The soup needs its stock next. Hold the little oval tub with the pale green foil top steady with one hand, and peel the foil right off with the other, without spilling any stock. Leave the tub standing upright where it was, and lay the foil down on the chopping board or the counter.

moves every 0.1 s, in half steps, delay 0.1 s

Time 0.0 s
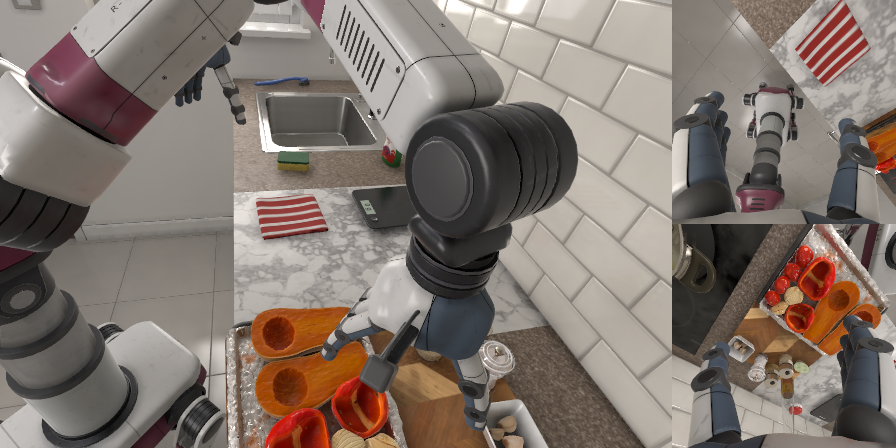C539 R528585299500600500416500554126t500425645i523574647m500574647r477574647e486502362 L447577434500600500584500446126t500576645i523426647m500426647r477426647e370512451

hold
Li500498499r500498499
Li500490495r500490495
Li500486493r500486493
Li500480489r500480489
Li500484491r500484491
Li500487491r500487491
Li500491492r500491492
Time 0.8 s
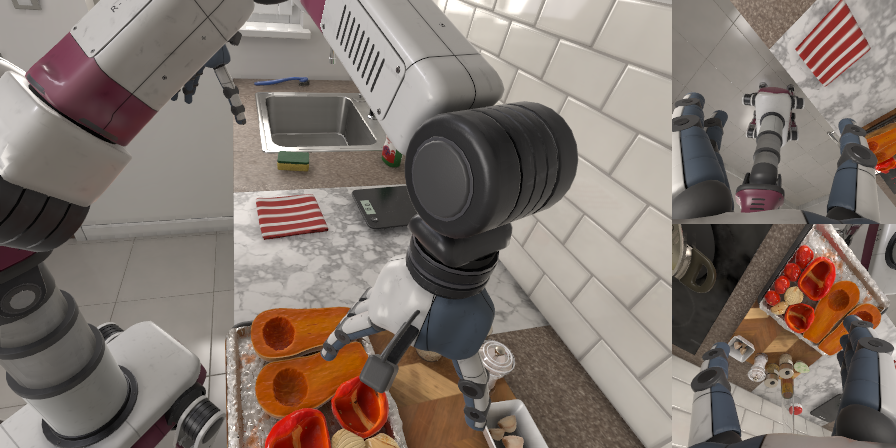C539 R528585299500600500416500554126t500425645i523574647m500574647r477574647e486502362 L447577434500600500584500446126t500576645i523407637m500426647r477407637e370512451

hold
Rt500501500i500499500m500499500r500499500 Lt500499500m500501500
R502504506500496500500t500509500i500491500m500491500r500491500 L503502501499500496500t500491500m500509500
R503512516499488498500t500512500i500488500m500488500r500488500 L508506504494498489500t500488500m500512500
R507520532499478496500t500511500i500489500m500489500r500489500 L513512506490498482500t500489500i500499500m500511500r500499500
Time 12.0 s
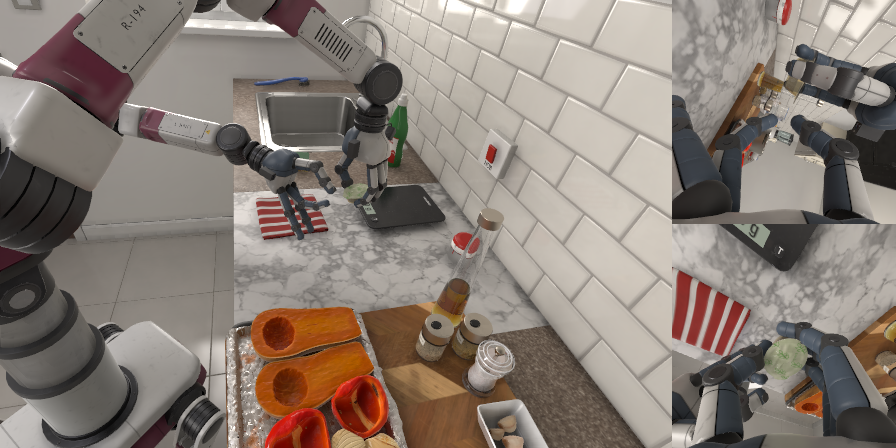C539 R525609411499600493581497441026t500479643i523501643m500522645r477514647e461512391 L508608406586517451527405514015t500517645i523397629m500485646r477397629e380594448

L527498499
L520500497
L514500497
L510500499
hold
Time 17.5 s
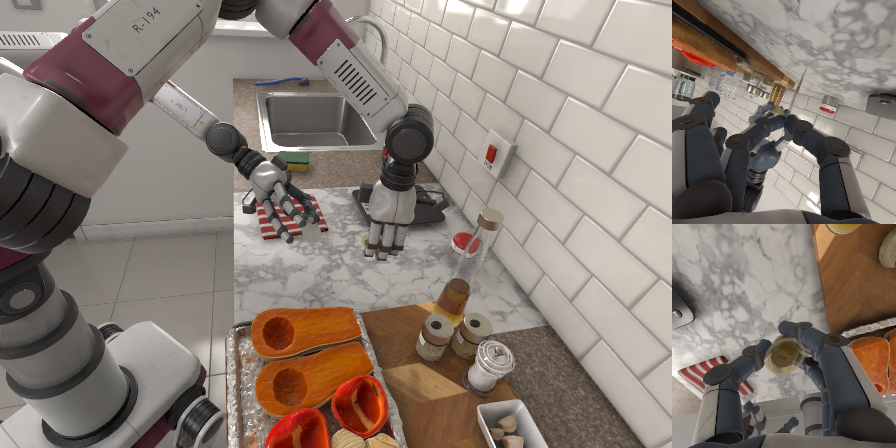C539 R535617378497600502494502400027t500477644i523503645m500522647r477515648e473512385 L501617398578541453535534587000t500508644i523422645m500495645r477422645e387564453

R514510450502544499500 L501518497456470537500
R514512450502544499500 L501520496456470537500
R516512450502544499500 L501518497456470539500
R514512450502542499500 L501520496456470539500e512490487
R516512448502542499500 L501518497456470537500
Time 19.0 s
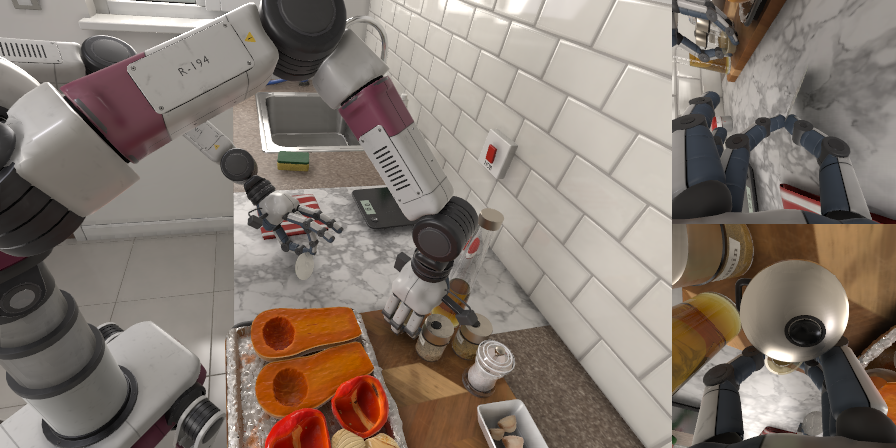C539 R549636352502600507427506432027t500477644i523504645m500522647r477515648e494526374 L501638396569557455440579509000t500508644i523422645m500495645r477422645e395567444

L500500500500498500500
hold
hold
hold
hold
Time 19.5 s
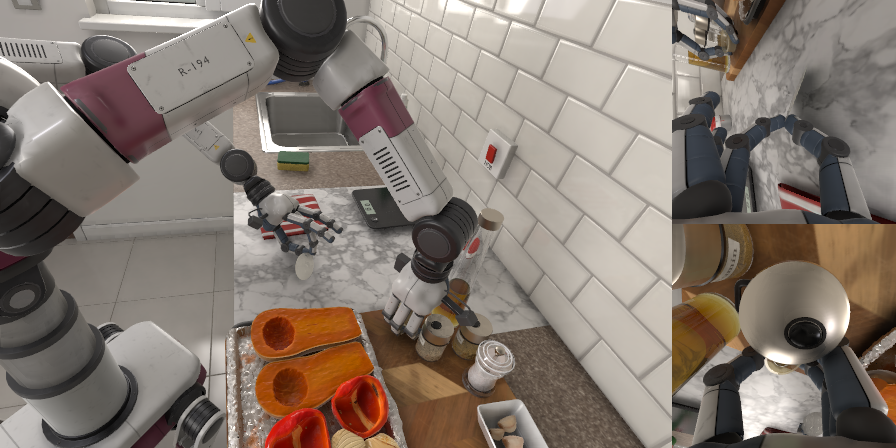C539 R549636352502600507427507432027t500477645i523504645m500522647r477514648e494526374 L501639396569557456439579508000t500508644i523422645m500495645r477422645e395567444

hold
Rm500494499 Lt500490495m500515492
Rt500506498i500504501m500496499r500494498 Lt500495498m500508497
Rt500497500i500516503m500504500r500506499 Lt500501500m500500501
Rt500488500i500521502m500511500r500518499 Lt500502500m500498500
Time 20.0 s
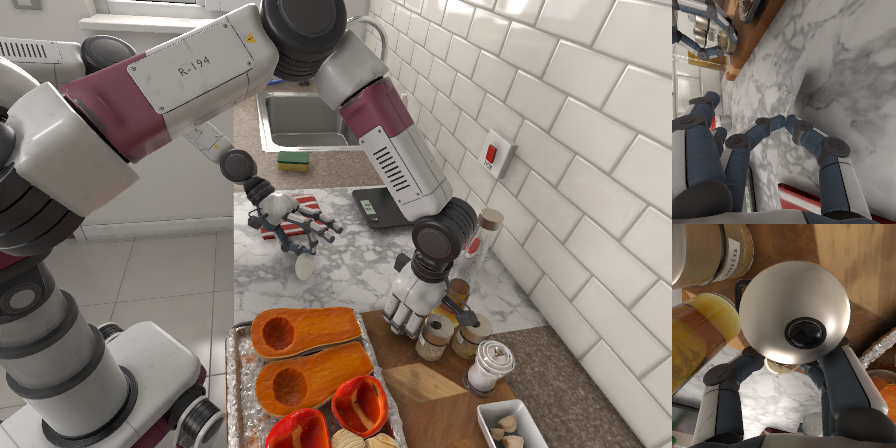C539 R549636352502600507427507432027t500477645i523504645m500522647r477515648e494526374 L501639396569557456439579508000t500508644i523422645m500495645r477422645e395567444

Rt500485500i500528501m500513500r500520499 Lt500503500m500497500
Ri500523500m500512500r500518499 Lt500504500m500496499
Ri500519499r500509499 Lt500506500i500492496m500493500r500492496
Ri500515499m500503499 Li500484491r500484491
Ri500511499m500501500r500501500 Lm500495501
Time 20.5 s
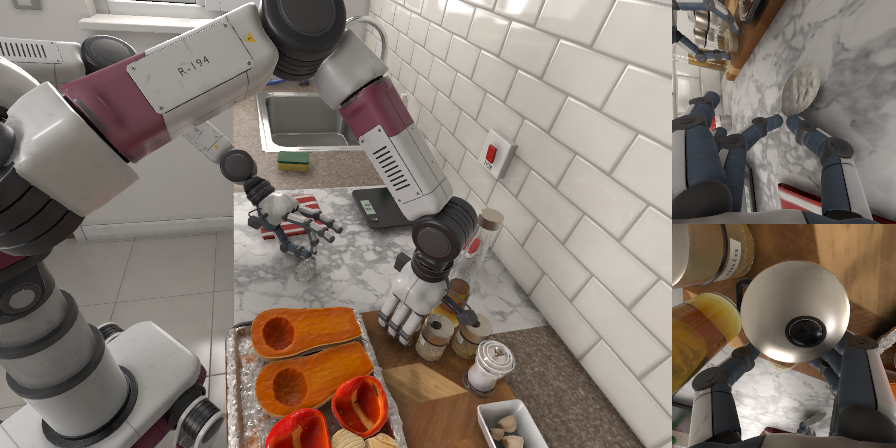C539 R549636352502600507427507432055t500463645i523535646m500536647r477536646e494526374 L501639396569557456439579508007t500514645i523419643m500489646r477419643e395567444

Li500484490r500484490
Ri500504500 Li500488492r500488492
R500500500i500501501m500499500 L498498501
R500498500i500499501 L494494502i500496497r500496497
R500490500i500498501 L486486509
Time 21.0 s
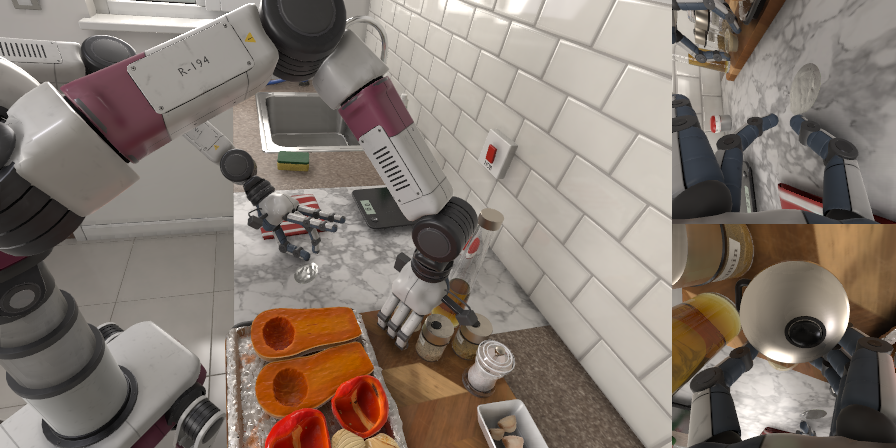C539 R549636352502600507427506432057t500462645i523542645m500536647r477536647e494526374 L501638396569557456439579508013t500516645i523399631m500486647r477399631e395567444

R498484501499500498500i500496501 L477476514
R496468501495500493500i500495500 L472462518
R492450501493500487500 L474448517
R481436500495500485500i500497500 L478438516
R466430499497500484500e441430508 L479436514
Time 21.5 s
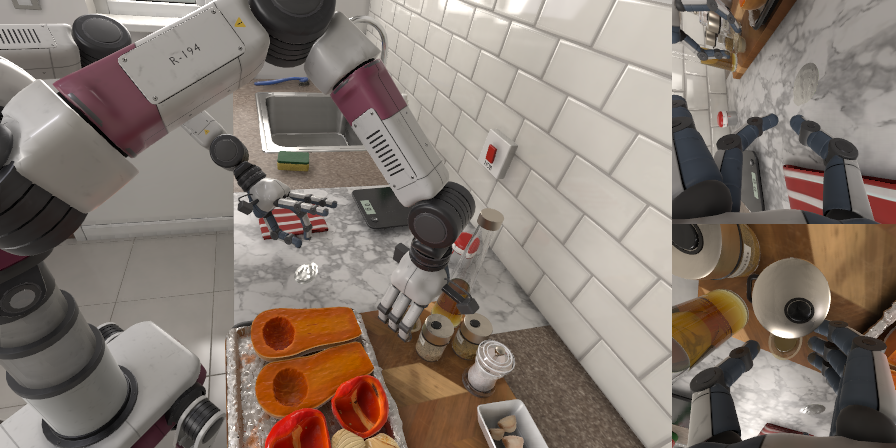C539 R549629352507600505427508432056t500462645i523538646m500536646r477536647e489521376 L495631400569557456440579508013t500516645i523398630m500486647r477398630e391557450

R460432499499500485500e439428500 L481440511
R460440501502500487500e442438497 L482446510
R468454500503500490500e451454498 L487458507
R477466500502500493500e463468498 L492468507
R485478499 L495480504
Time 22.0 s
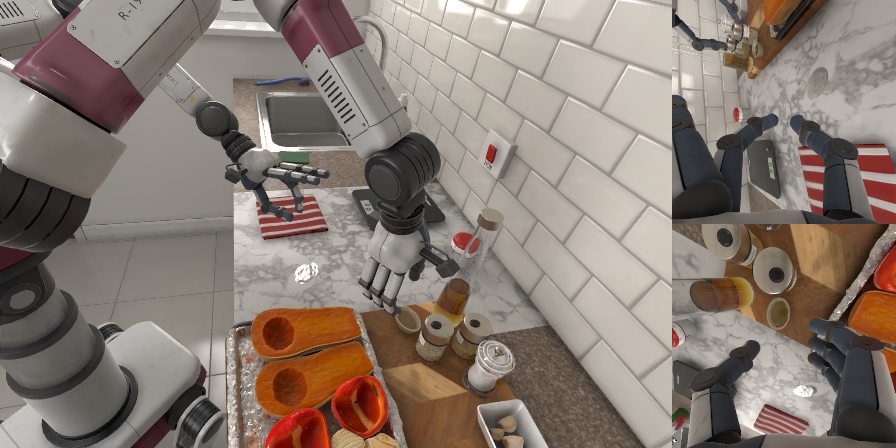C539 R539613352520598505429518432056t500462645i523536646m500536646r477536647e474504377 L490616403569557456440579508013t500516645i523398629m500486647r477398629e385544454

hold
hold
hold
hold
hold
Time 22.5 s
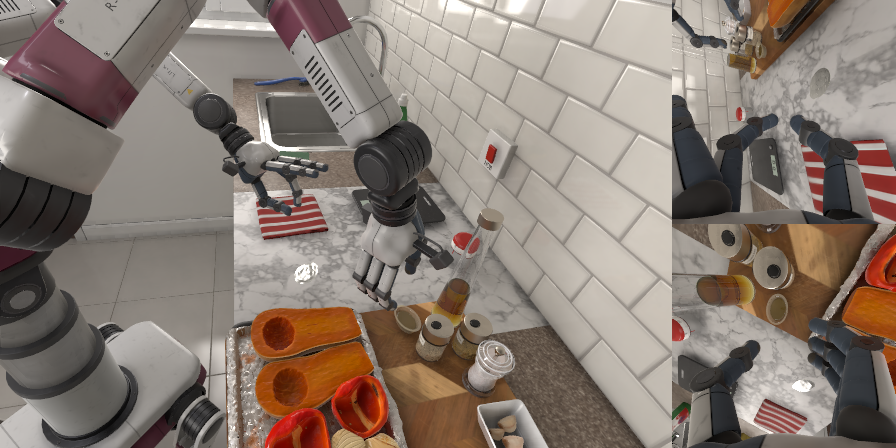C539 R538610352522598505429519432056t500462645i523536646m500536646r477536647e471502377 L490613403569557456439579508013t500516645i523398629m500486647r477398629e384542454

hold
hold
hold
hold
hold
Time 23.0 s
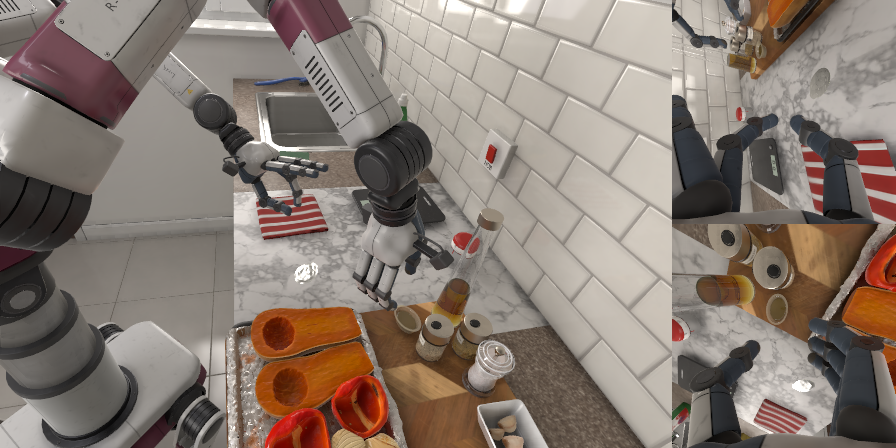C539 R538610352521598505429519432056t500462645i523536646m500536646r477536647e471502377 L490613403569557456439579508013t500516645i523398629m500486647r477398629e384542454

hold
hold
hold
hold
hold
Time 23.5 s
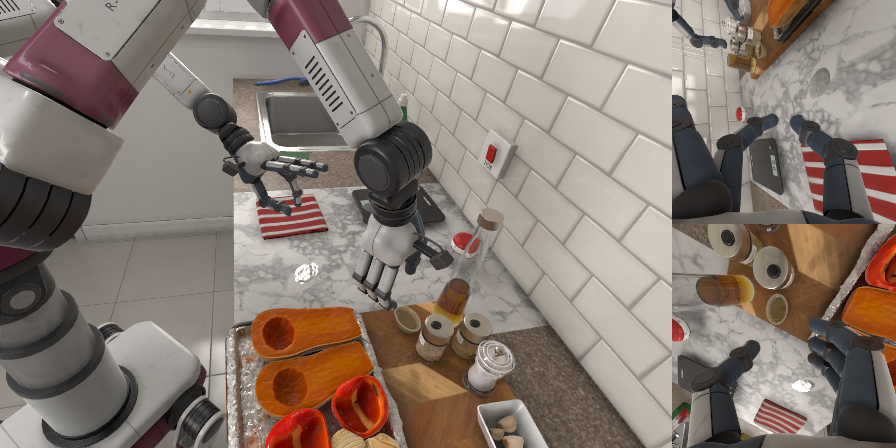C539 R538610352521598505429519432056t500462645i523536646m500536646r477536647e471502377 L490613403569557456439579508013t500516645i523398629m500486647r477398629e384542454

hold
hold
hold
hold
hold
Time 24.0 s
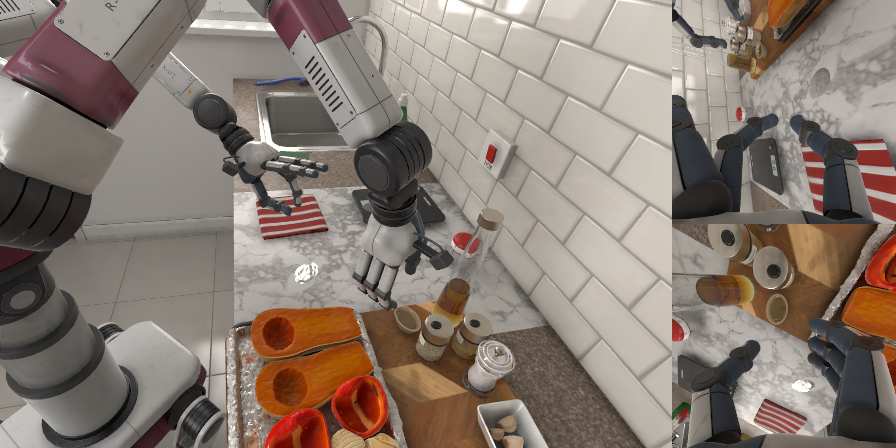C539 R538610352521598505429519432056t500462645i523536646m500536646r477536647e471502377 L490613403569557456439579508013t500516645i523398629m500486647r477398629e384542454

done
